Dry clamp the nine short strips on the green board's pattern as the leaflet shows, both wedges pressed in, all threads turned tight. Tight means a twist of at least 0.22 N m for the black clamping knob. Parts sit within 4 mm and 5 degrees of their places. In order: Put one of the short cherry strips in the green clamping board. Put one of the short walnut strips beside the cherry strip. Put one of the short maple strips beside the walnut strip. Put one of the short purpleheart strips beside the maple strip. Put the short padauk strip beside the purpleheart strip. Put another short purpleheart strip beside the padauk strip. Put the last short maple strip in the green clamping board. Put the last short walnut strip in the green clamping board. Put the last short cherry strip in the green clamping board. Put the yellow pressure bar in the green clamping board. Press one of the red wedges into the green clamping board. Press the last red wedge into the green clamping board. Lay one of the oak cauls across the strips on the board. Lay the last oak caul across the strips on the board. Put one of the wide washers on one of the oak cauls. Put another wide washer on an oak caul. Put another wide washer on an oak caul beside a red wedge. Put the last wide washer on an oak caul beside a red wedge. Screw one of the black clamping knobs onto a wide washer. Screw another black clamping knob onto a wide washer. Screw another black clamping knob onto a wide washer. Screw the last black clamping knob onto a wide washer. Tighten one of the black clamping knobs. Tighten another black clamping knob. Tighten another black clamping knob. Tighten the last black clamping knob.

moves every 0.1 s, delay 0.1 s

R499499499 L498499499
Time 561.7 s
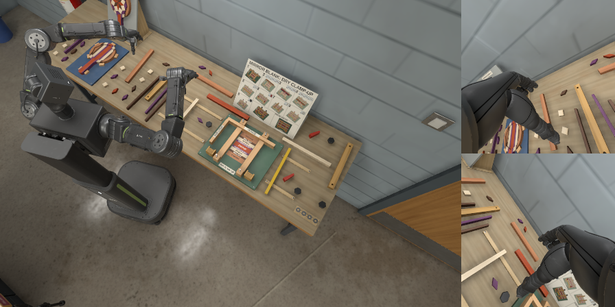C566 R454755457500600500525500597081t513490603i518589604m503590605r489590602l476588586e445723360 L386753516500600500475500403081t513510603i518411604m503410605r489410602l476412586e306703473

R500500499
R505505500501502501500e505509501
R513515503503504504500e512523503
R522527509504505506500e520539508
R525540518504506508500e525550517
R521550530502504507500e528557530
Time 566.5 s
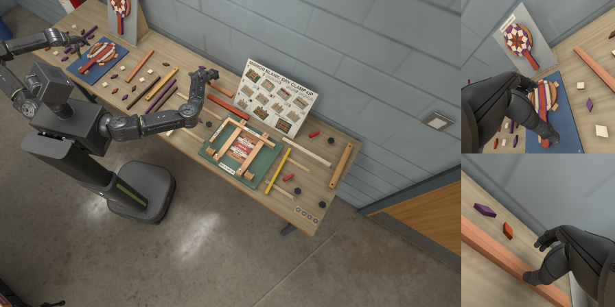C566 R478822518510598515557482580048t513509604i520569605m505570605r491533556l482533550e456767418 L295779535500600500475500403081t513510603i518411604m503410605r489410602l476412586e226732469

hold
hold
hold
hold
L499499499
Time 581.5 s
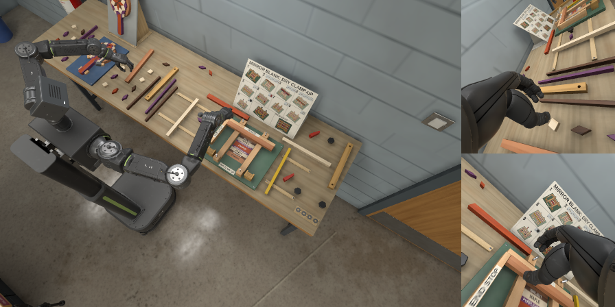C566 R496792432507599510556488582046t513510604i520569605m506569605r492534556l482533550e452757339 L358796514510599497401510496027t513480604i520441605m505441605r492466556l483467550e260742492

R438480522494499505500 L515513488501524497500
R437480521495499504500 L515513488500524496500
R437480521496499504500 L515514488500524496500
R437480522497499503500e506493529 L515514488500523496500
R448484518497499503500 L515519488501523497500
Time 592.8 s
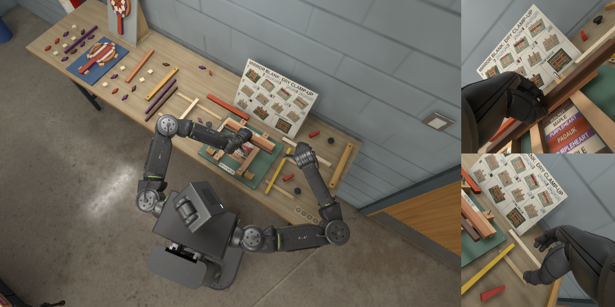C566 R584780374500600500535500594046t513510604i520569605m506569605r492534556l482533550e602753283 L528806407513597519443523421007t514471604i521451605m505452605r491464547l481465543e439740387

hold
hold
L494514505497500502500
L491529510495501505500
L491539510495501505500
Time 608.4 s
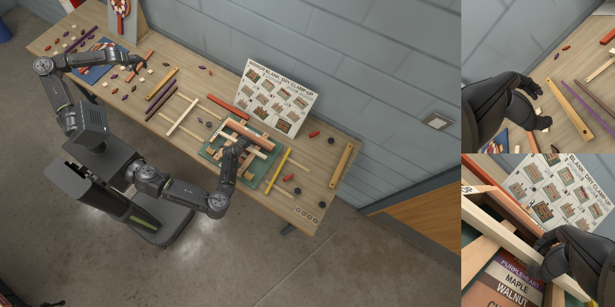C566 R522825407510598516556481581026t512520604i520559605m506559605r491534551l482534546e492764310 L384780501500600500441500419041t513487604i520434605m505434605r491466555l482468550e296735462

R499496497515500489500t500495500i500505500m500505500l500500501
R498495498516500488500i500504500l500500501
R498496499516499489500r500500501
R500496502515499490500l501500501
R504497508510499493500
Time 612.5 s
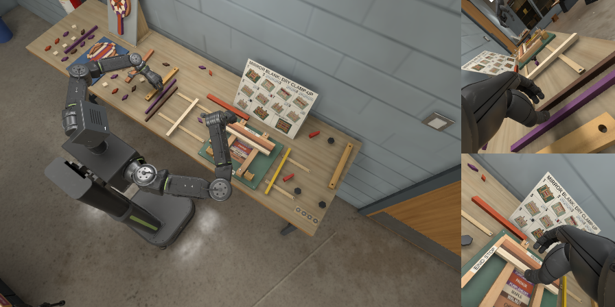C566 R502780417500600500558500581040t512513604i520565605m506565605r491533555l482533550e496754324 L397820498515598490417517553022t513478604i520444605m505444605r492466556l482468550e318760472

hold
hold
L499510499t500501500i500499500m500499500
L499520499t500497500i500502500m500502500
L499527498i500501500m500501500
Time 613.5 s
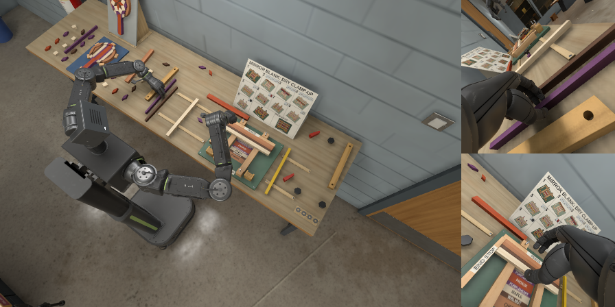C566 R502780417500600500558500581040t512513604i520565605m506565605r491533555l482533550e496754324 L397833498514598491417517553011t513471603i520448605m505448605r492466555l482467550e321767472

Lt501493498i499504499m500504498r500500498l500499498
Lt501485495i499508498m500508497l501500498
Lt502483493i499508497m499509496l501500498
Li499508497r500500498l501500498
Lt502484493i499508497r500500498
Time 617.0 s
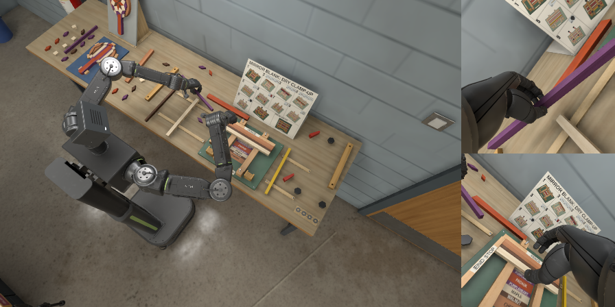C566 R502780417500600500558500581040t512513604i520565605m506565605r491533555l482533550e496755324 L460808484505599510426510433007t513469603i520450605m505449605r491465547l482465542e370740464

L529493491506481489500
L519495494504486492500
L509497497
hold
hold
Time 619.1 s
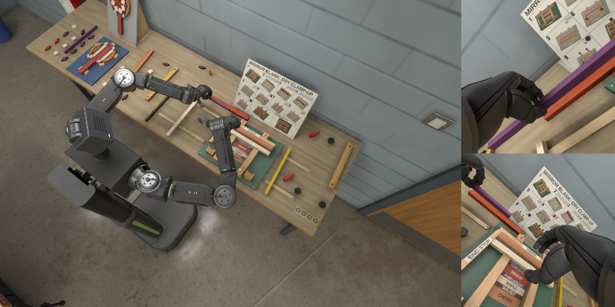C566 R509780406500600500558500582040t512513604i520565605m506565605r491533555l482533550e503755312 L477806470513598518444522420007t513469603i520450605m505449605r491465547l482465542e385743448

B480450500
B478445500
B477441501
B476439501
B476438501
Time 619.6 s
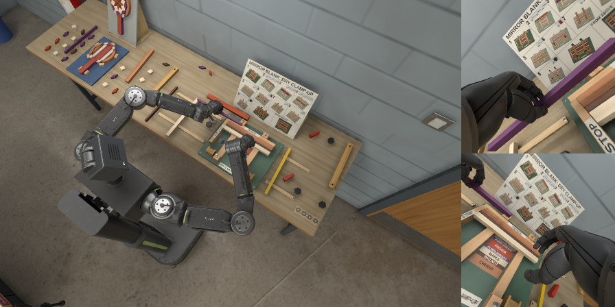C566 R526780379500600500558500582040t512513604i520565605m506565605r491533555l482533550e521755286 L494806443513598518444522420007t513469604i520449605m505450605r491464547l482465542e403743421

B476439501
B477441501
B478444501
B479448501
L498500500 B481453501
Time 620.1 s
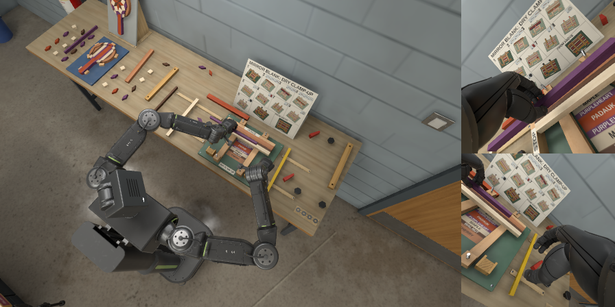C566 R545780351500600500557500582040t512513604i520565605m506565605r491533555l482533550e539755259 L512806416513598518444522420007t513469604i520449605m505450605r491464547l482465542e420743394

B484460500
B487467500
B491476500
B494484501
hold
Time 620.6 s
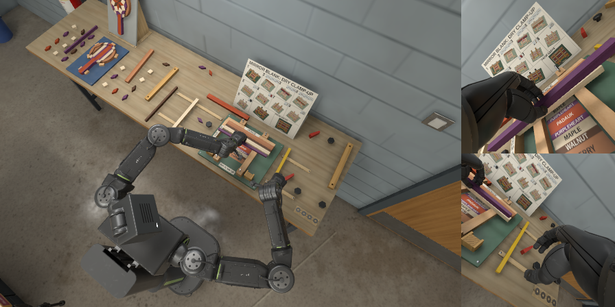C566 R554780337500600500557500582040t512513604i520565605m506565605r491533555l482533550e548755246 L521806402513598518444522420007t513469604i520449605m505450605r491464547l482465542e429744381

hold
hold
hold
Lt501483493
hold
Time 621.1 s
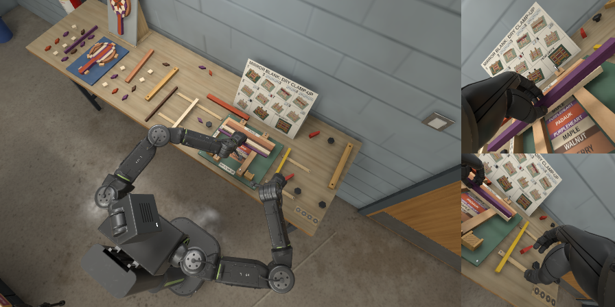C566 R554780338500600500557500582040t512513604i520565605m506565605r491533555l482533550e549755245 L521806402513598518444522420007t513469604i520449605m505450605r491464547l482465542e430744379

hold
hold
hold
hold
hold
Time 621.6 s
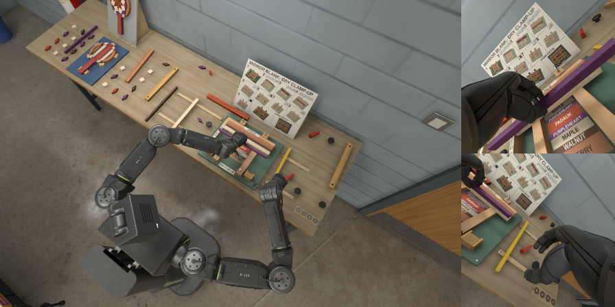C566 R554780337500600500557500582040t512513604i520565605m506565605r491533555l482533550e549755245 L521806402513598518444522420007t513469603i520450605m505450605r491464547l482465542e430744379

L498515502497500503500
L498530505494500506500
L498540506494500506500
L498538504
L498531501e507518495
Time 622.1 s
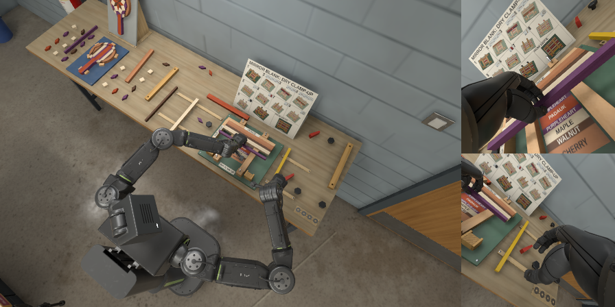C566 R554780337500600500557500582040t512513604i520565605m506565605r491533555l482533550e549755245 L521818403507599512443514419007t513469603i520450605m505450605r491464547l482465542e432751378

L497523500e506513497
L496514501e502510498
L495507501t501487495i499506498m500506498e499509501
Lt500496498i500502499m500502499e497508502
Lt500501500i500499500m500499500
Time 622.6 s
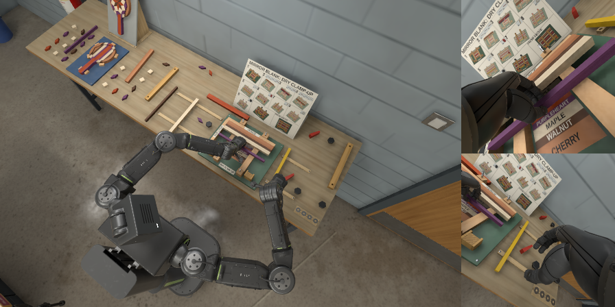C566 R554780337500600500557500582040t512513604i520565605m506565605r491533555l482533550e549754244 L520824404507599512443514419008t513470604i520449605m505449605r491464547l482465542e433755378

L498499500t500501500i500499500m500499500
Lt500501500i500498500m500498500
Lt500502500i500498500m500498500
hold
Li499500500
L498499500501500500500t500505500i500498500m500497500r500502502l500501503
L498498500506500496500t500508500i500494500m500494500r500501503
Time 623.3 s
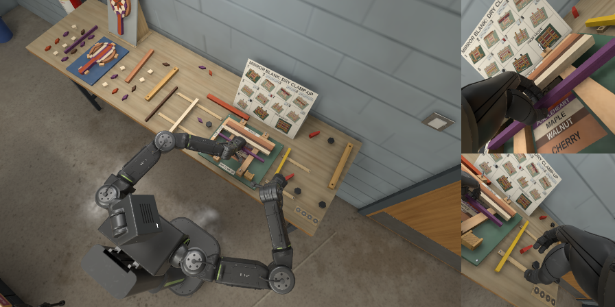C566 R554780337500600500557500582040t512513604i520565605m506565605r491533555l482533550e549755245 L520824404507599512443514419014t513473604i520446605m505446605r491464547l482465542e432756378

L499497499512500492500t500505501i500497501m500497501r500501506l501502505e495509503
L499496499516500488500t500508501i500493501m500494501r500501504l500501502
L499496499517500487500t500508500i500492500m500493500r500500503l500500501
L499496499517500486500t500507500r500500502l500500501e493516503
L500496500517500487500e493522502
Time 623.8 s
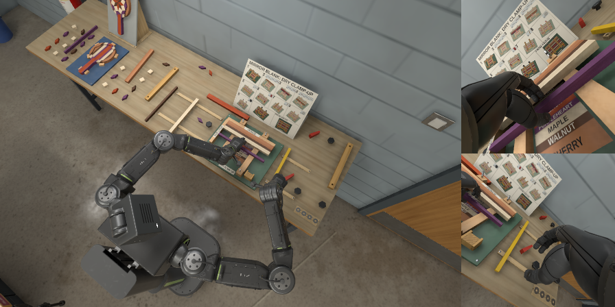C566 R554780337500600500557500582040t512513604i520565605m506565605r491533555l482533550e549754244 L520823404517594528446533422033t513483604i520438605m505438606r491466553l482467547e430758380

L504497506512500490500i500499500e498520499
L508498513507500494500r500500501l500500501e505512495
L511499519l500500501e510507492
L512499520l501500501
L510499517l501500501
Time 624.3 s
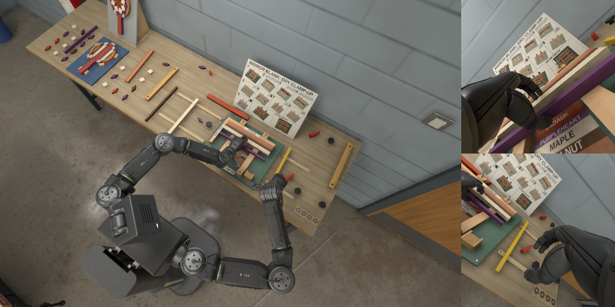C566 R554780337500600500557500582040t512513604i520565605m506565605r491533555l482533550e549754245 L524822409529586542451551429040t513487604i520434605m505435605r491466555l482467549e431765378

L507499512
L503499506l500500501
hold
hold
hold
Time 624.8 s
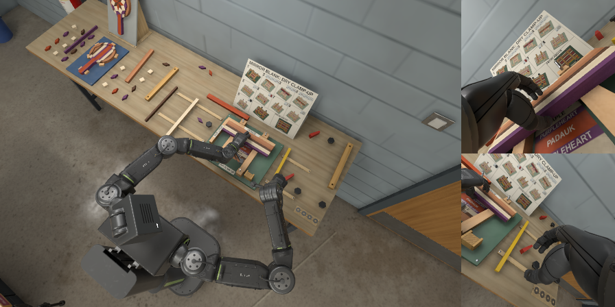C566 R554780337500600500557500582040t512513604i520565605m506565605r491533555l482533550e549754244 L527822413529586542451551429040t513488604i520434605m505435605r491466555l482467550e432766377

R498508519499500496500t500496500i500504500m500504500e502498520 L496499495e501501500
R498517539499501492500e503493538 L493496491t500499500e495498504
R498523554498501489500e502489553 L491485490e494488507
R499525557498501488500e499488556 L492473492
R499524557498501488500e495490558 L493459495
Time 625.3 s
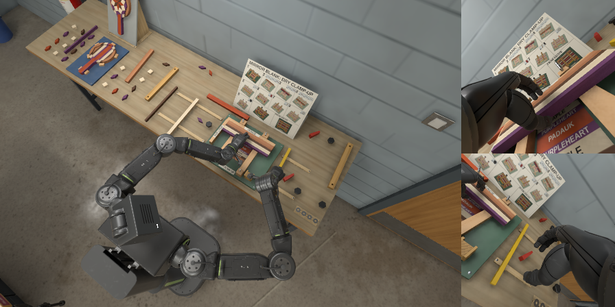C566 R554787353509600497558497582047t512509604i520569605m506569605r491533555l482533550e549752260 L525818411529586542451551429040t513487604i520434605m505435605r491466555l482467550e430762379

R499525556499501487500e491497560 L491452497
R498525556499501487500e486503562 L477454500497500502500
R498525557499501487500 L460461504494500504500
R498525558499501487500 L445470507492500506500
R498525558499501487500 L438476508491500507500
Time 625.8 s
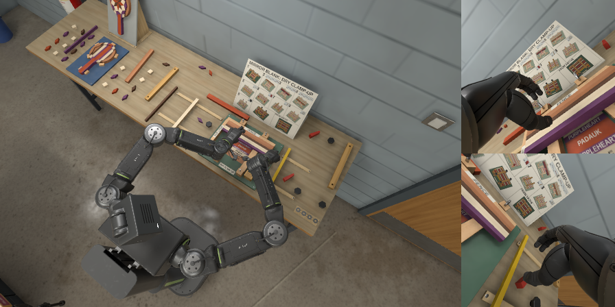C566 R555798374524597494558490581047t512509604i520569605m506569605r491533555l482533550e546751280 L516802411527588539450548427040t513487604i520434605m505435605r491466555l482467550e422751384

R498525557499500487500 L435480508490500507500e442474516
R498524553499500488500 L434482507490500507500
R498516537499500491500 L434482507490500507500
R498508518 L435482507490500507500
L435482507490500507500e439485499
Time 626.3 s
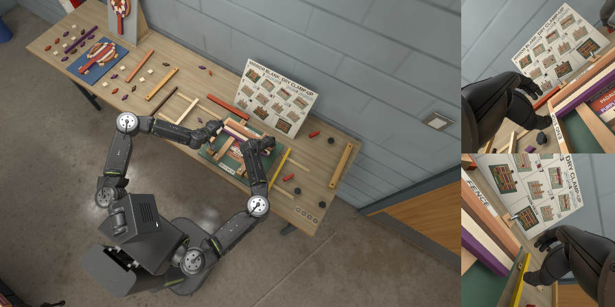C566 R556807396539592491557484581047t512509604i520569605m506569605r491533555l482533550e532758305 L488794414519595527446533422040t513487604i520434605m505435605r491466555l482467550e396741391

L435482507490500507500e440485494
L435482507490500507500
L435482507490500508500
L435482508490500507500
L435482508490500507500
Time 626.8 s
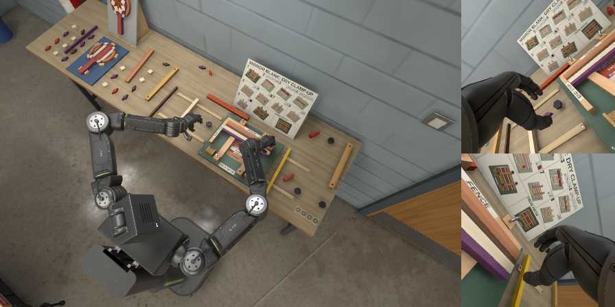C566 R555807397540591491556483581047t512509604i520569605m506569605r491533555l482533550e531758306 L460787417509599513444516419040t513487604i520434605m505435605r491466555l482467550e370736389

L435482508490500507500
L439483506490500507500e458504481
L458488503
L478493501496500503500
hold
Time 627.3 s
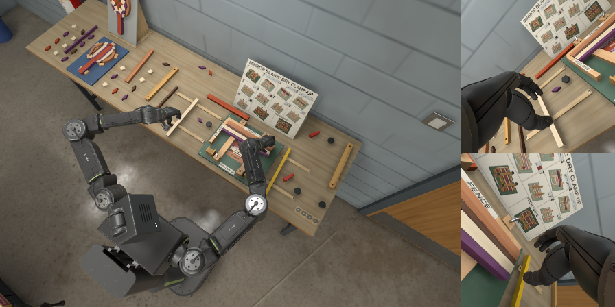C566 R555807397540591491556483581047t512509604i520569605m506569605r491533555l482533550e531758306 L435780420501600501443501418040t513487604i520434605m505435605r491466555l482467550e348738381

R501500499
hold
hold
hold
L501499498
R501500498
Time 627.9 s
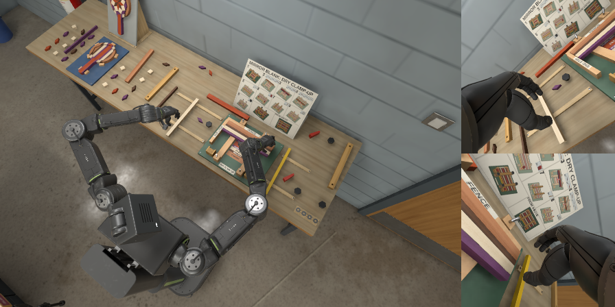C566 R555807397540591491556483581047t512509604i520569605m506569605r491533555l482533550e531758306 L435780420500600500443500418040t513487604i520434605m505435605r491466555l482467550e348738381

hold
hold
hold
hold
B501502500
B503508500
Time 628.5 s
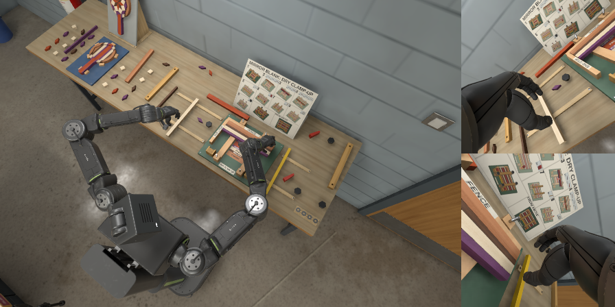C566 R556808397540591491556483581047t512509604i520569605m506569605r491533555l482533550e531759306 L435780420500600500443500418040t513487604i520434605m505435605r491466555l482467550e348738381

B506517500
R498499501 L498500501 B510527500
B514535501
B517543501
B519550501
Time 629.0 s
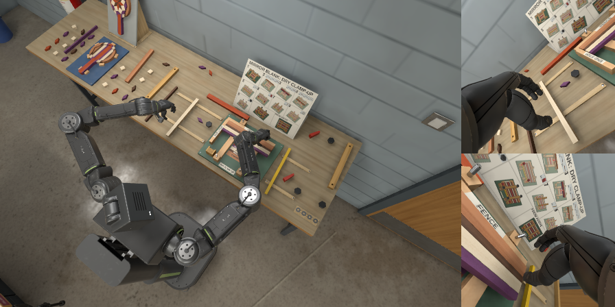C566 R546808411540591492556483581047t512509604i520569605m506569605r491533555l482533550e521759320 L426780434500600500443500418040t513487604i520434605m505435605r491466555l482467550e339738395

B521555500
B522559501
B523562501
B524563501
B525563501
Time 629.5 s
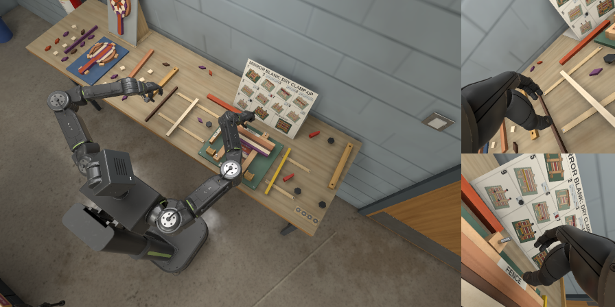C566 R529807436540591492556483581047t512509604i520569605m506569605r491533555l482533550e506758342 L408780459500600500443500418040t513487604i520434605m505435605r491466555l482467550e323738417

B524562501
B523560500
B521555500
B519550501
B516544501
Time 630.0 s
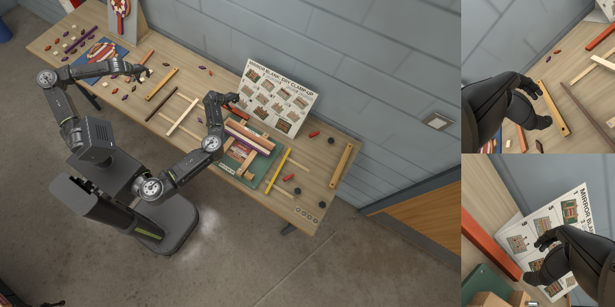C566 R507807467540591491556483581047t512509604i520569605m506569605r491533555l482533550e484758376 L386780490500600500444500417040t513487604i520434605m505435605r491466555l482467550e300738450

B514536500
B511528500
B507519501
B503510500
hold
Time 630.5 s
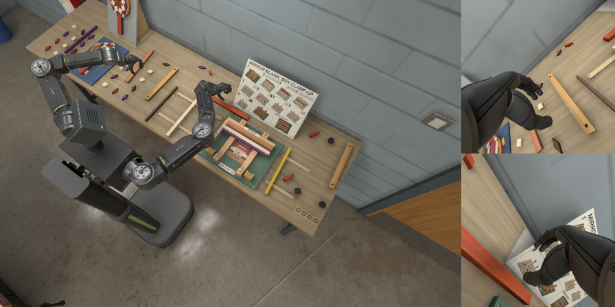C566 R499808479540591491556483581047t512509604i520569605m506569605r491533555l482533550e476758387 L378780502500600500444500417040t513487604i520434605m505435605r491466555l482467550e292738461

hold
hold
hold
hold
hold
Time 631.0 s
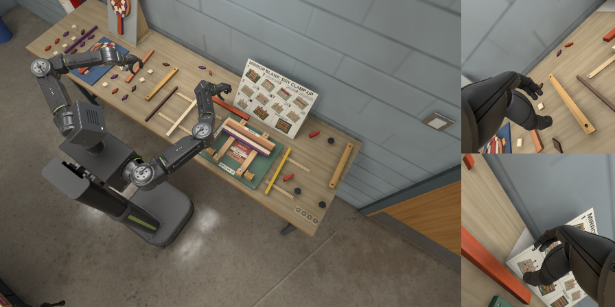C566 R499807479540591492556483581047t512509604i520569605m506569605r491533555l482533550e475758388 L378780501500600500444500417040t513487604i520434605m505435605r491466555l482467550e292738461

hold
hold
R502513496
R503526494
R504537493
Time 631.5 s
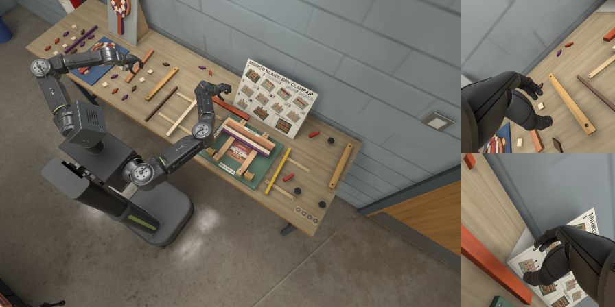C566 R500811478540591492556483581047t512509604i520569605m506569605r491533555l482533550e475760388 L378780501500600500444500417040t513487604i520434605m505435605r491466555l482467550e292738461

R504537493
R503526494
R501512496501500500500
hold
hold
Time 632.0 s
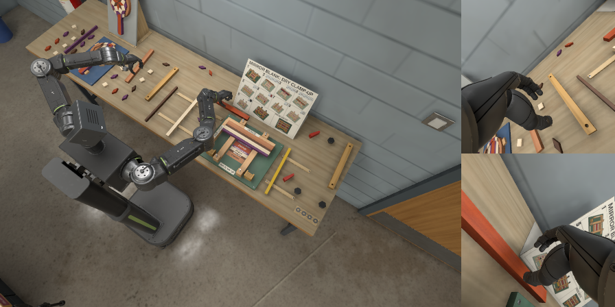C566 R501821476540591492556483581047t512509604i520569605m506569605r491533555l482533550e475766387 L379780501500600500444500417040t513487604i520434605m505435605r491466555l482467550e292738461

hold
R500510498
R500521497t500504500i500497500m500498500
R499528497t500506500i500495500m500495500
R499527497t500506500i500495500e493512504
R500522498t500504500i500495500m500495500
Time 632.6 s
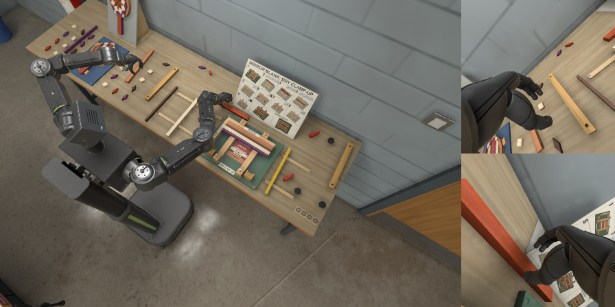C566 R501827476540591492556483581042t512512604i520567605m506567605r491533555l482533550e474769387 L378780501500600500444500417040t513487604i520434605m505435605r491466555l482467550e292738461

R500516498t500504500i500496500m500496500
R500509498t501504500i500499500m500498500
Rt501500500i500499500m500499500
R499501499t500502500i500499500m500498500
Rt501509498i499495499m500495499r500500498l501501498
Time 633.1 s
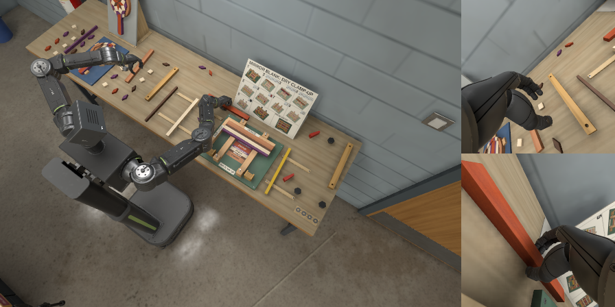C566 R501834476540591492556483581032t513518604i520562605m506562605r491533555l482533550e472772388 L378780501500600500444500417040t513487604i520434605m505435605r491466555l482467550e292738461

Rt501515497i499492499m499492498
Rt502516495i499492498m499492497r500500497l501500498
Rt502517495i499491498m499490497l500500498
Rt502517495i499491498r500500498
Rr500500498l500500498
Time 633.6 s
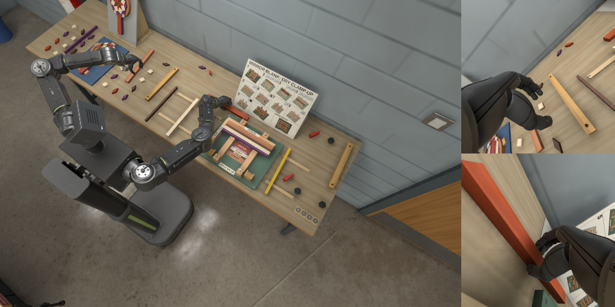C566 R500834476540591492556483581023t513522603i519558605m505559604r491533552l482533547e472772388 L378780501500600500444500417040t513487604i520434605m505435605r491466555l482467550e292738461

Rr500500498l501501498
Rr500500498
Rr500500498l500501498
hold
R500496498
R500481498t501517495r500501499l500501499
R500462498
